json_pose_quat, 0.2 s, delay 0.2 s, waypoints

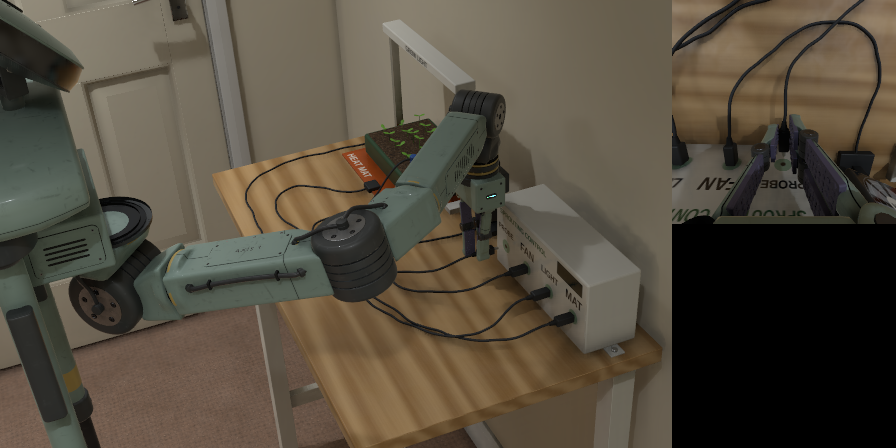R 803 17 884, -1 0 -100, -1 100 0, 13. Camera 208 -1187 1811, 24 81 -54, 94 -34 -9
{"arm": {"position": [0.803, 0.017, 0.884], "rotation": [0.003, 0.005, -1.000, 0.002], "gripper": 0.013}}

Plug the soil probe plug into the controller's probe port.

{"arm": {"position": [0.805, 0.016, 0.883], "rotation": [0.001, 0.005, -1.000, 0.002], "gripper": 0.000}}
